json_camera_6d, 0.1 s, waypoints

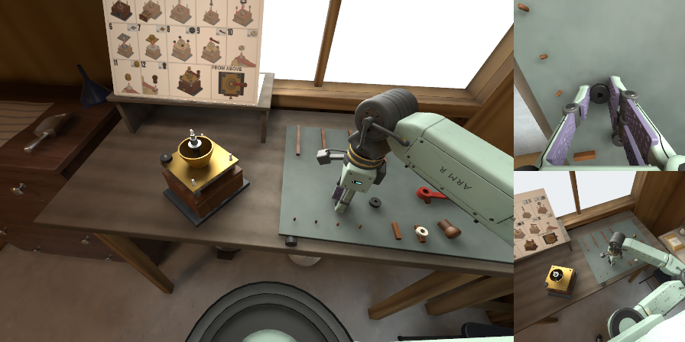R 206 73 545, 0 67 75, 36 -70 62, 24. Base. Camera 487, 0 -67 -75
{"arm": {"position": [0.206, 0.073, 0.545], "rotation": [-0.935, -0.266, 0.236, 0.356, -0.697, 0.622], "gripper": 0.024}, "base": [0.000, 0.000, 0.000]}

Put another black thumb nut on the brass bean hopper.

{"arm": {"position": [0.171, 0.056, 0.524], "rotation": [-0.998, -0.054, 0.042, 0.069, -0.744, 0.665], "gripper": 0.001}, "base": [0.000, 0.000, 0.000]}
